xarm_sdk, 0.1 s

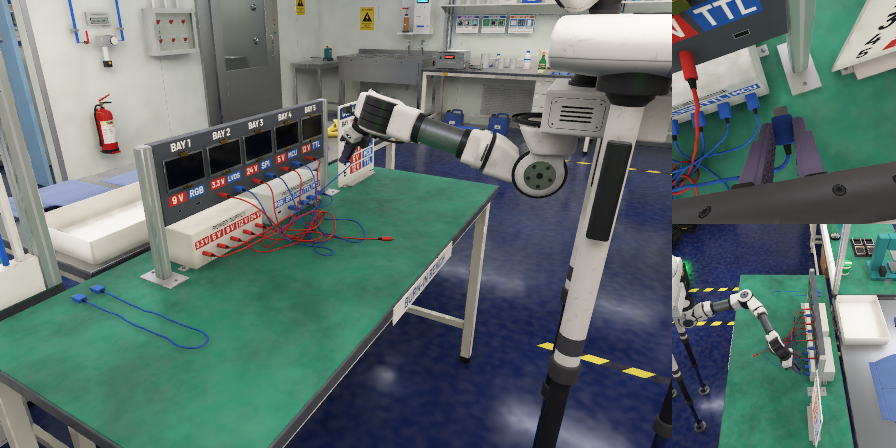R 852 -320 155, 50 -10 -86, -16 -99 2, 19. Base. Camera 165 1074 587, 42 -82 -39, -89 -46 -1
arm.set_servo_cartesian([852.1, -319.5, 155.5, 178.9, -30.4, -8.9])
arm.set_gripper_position(146)
base.move(0.0, 0.0, 0.0)

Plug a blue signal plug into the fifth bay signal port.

arm.set_servo_cartesian([869.6, -326.2, 168.5, 178.9, -30.4, -5.9])
arm.set_gripper_position(74)
